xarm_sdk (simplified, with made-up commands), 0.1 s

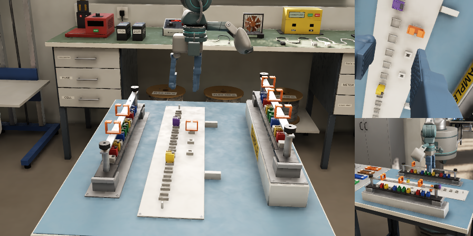R 655 288 153, -1 -1 -100, 98 18 -1, 49. Base. Camera 875 -800 504, -22 90 -38, 97 24 1
arm.set_servo_cartesian([655.4, 287.6, 153.0, -179.5, 0.4, 100.1])
arm.set_gripper_position(461)
base.move(0.0, 0.0, 0.0)

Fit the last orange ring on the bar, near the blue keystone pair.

arm.set_servo_cartesian([671.8, 299.1, 107.9, -180.0, 0.2, 100.1])
base.move(0.1, -0.1, 0.0)
